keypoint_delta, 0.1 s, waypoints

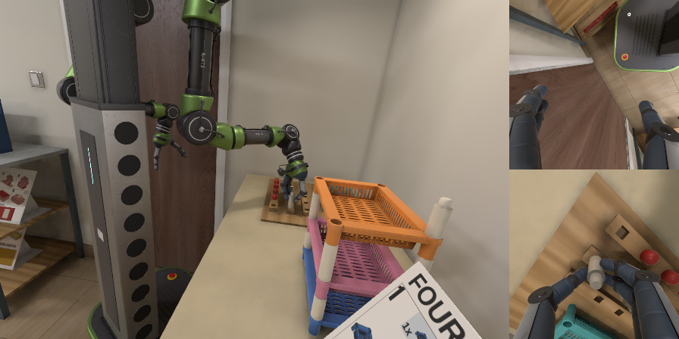R 175 369 822, 0 100 0, -61 0 79, 13, tips 0 -15 144, 12 16 146, -12 14 146. L -384 345 1104, 21 96 20, -68 29 -67, 126, tips 0 75 145, 12 -74 147, -12 -74 147. Base. Camera 437, 2 31 95, 100 -8 0

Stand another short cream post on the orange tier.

R500500499492500512508500492t500518492i500485494m500486495 L500500499 B500500501
